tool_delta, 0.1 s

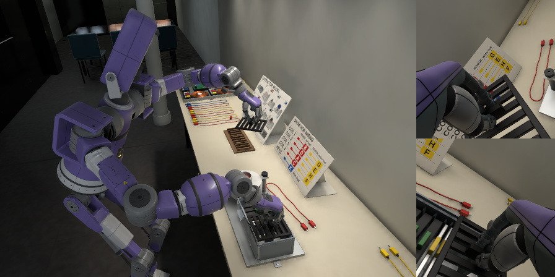R 164 759 745, 3 100 1, 99 -3 12, 5, tips 15 36 124, 24 55 126, 6 57 126, -11 43 56. L 162 610 1218, 0 100 0, -92 0 40, 5, tips 16 -37 124, 24 -57 125, 6 -57 125, -10 -43 55. Base. Camera 883, -3 49 87, 100 6 0

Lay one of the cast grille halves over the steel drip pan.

R499500504500501502495t504519493i497489496m500494497r500500500 L500500499500500500495t501485494i498507498m500508497r500500500 B500500500
